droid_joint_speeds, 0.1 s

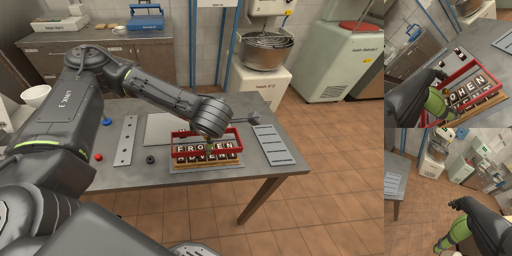R joints 143 78 -96 102 95 -98 24, 391 -413 348, 0 0 -100, 100 0 0, 96, tips 15 -12 123, 21 106 124, 4 106 125, -13 107 122, -28 104 102. L joints 99 37 -100 129 61 -102 122, 414 143 80, 1 0 -100, -85 -52 -1, 86, tips 15 2 124, 24 -99 125, 6 -99 125, -10 -43 55, -22 -41 51. Torso joints 401. Base. Head 27 47. Camera 94 34 490, 61 31 -73, 45 -89 0

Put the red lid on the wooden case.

[0.00, 0.00, 0.00, 0.00, 0.00, 0.00, 0.00, 0.00, 0.000, 0.000, 0.000, 0.000, 0.000, 0.000, 0.000, 0.000, 0.000, 0.000, 0.000, 0.000, 0.000, 0.000, 0.000, -0.07, -0.09, -0.03, 0.02, -0.05, -0.03, 0.11, 0.26, 0.000, 0.000, 0.000, 0.000, 0.000, 0.000, 0.000, 0.000, 0.000, 0.000, 0.000, 0.000, 0.000, 0.000, 0.000, 0.000, 0.000, 0.000, 0.00, 0.00, 0.00]
